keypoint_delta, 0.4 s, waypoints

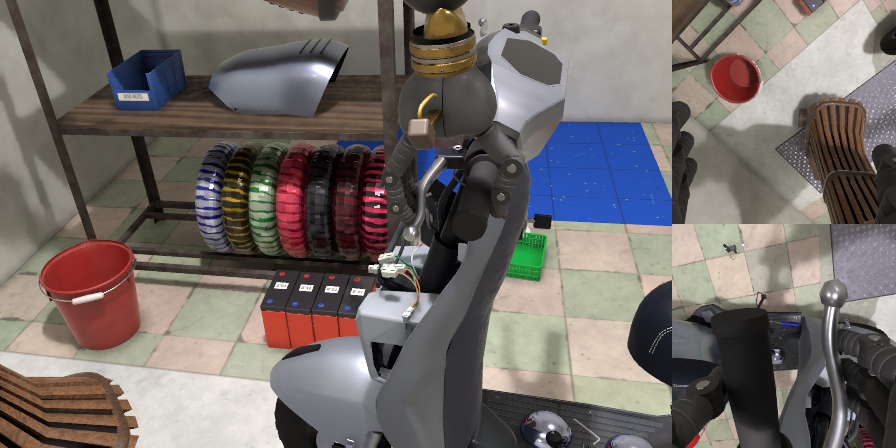R 95 347 576, 8 100 -3, -94 8 32, 72, tips 0 -45 144, 23 42 147, 0 45 147, -23 47 147. L -596 200 1471, 0 100 0, 54 0 -84, 126, tips 0 76 145, 23 -74 147, 0 -74 147, -23 -74 147. Camera 1363, -4 53 85, 100 8 0

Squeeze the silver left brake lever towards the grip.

R493496504543497486458504516t500475499i500526498m500523499r500522499 L501500500
